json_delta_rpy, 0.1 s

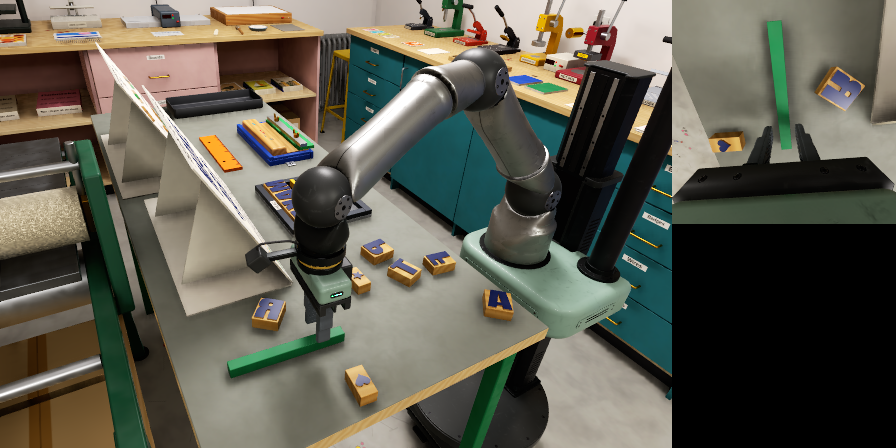R 644 115 47, 0 -1 -100, -8 -100 1, 31. Base. Camera 891 556 556, -44 -72 -54, -87 50 5

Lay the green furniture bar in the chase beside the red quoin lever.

{}
